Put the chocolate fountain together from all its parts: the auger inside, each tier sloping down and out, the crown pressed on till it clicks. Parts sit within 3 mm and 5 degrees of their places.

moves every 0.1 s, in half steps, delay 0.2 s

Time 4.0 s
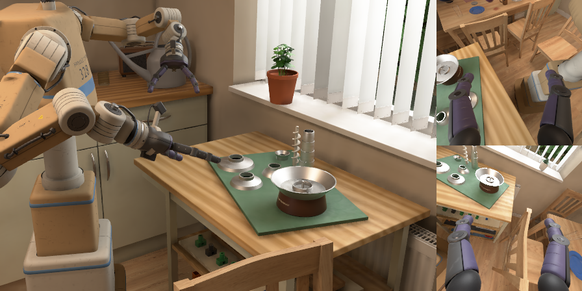C521 R483613505578550537555472422126t500426646i500574647e379599471 L469606633499561421400498499126t500575646i500426647e429574722

B508482425
L499498504 B507483429
B507484434
B507485440
B506487448
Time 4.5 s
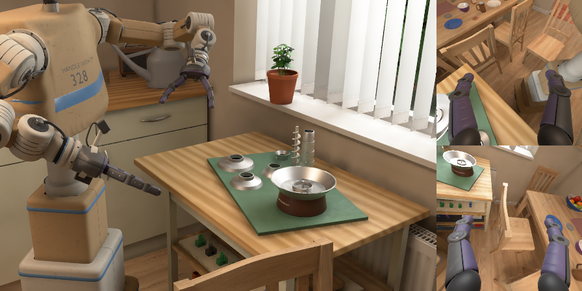C521 R457613472585550515532472410126t500426646i500574647e349599468 L479606598478561424404498526126t500575646i500426647e465574696

B505490456
B504492465
B503494475
B501496484
hold
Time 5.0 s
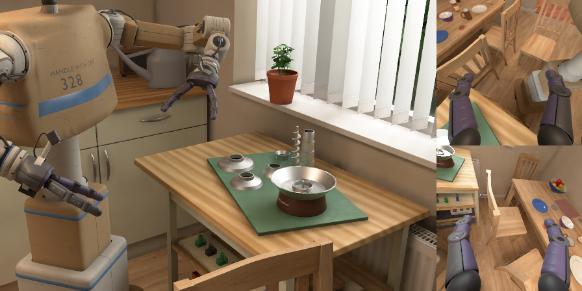C521 R440613457587550502518472406126t500426646i500574647e332599469 L481606578467561429409498541126t500575646i500426647e481574677

hold
hold
hold
hold
hold
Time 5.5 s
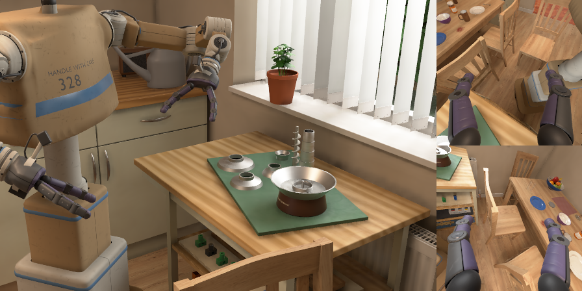C521 R438613456586550500517472406126t500426646i500574647e330599469 L480606577466561429409498542126t500575646i500426647e482574675

hold
R497498504 L497500504
R498508502e506516499 L497510504e501522492
R500524502e510536499 L500524502e500548488
R500538502e510550501 L498540502e500562486
R498548502e507556505 L498548502e500564488
